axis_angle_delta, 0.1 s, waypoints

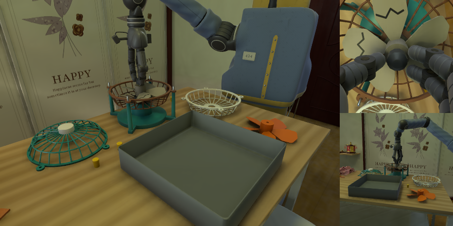R 718 -297 167, -1 0 -100, -57 -82 1, 31, tips 0 -27 177, 15 26 178, -15 26 178. Base. Camera 1295 236 384, -75 -51 -43, -56 83 -1

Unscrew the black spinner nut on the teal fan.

position: 0.1 0.0 0.0; rotation: 0.00 -0.02 -1.00 25.0; thumb: 0.0 0.1 0.0; index: 0.0 0.0 0.0; middle: 0.0 -0.1 0.0
base: 0.0 0.0 0.0
